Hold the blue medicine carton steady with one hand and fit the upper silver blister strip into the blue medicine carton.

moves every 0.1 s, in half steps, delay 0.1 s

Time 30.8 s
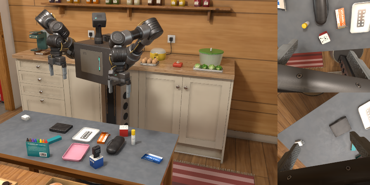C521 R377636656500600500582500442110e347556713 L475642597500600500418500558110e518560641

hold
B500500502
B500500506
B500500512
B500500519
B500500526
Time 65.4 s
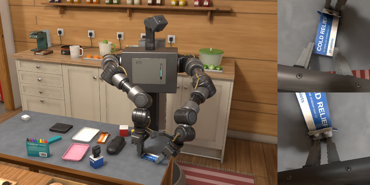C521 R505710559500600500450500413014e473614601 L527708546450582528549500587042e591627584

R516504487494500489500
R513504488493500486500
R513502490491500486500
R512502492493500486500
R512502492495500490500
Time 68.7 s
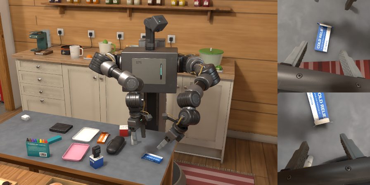C521 R503690560513599493450500413070e458599603 L530686544450582528549500587070e596612585

done
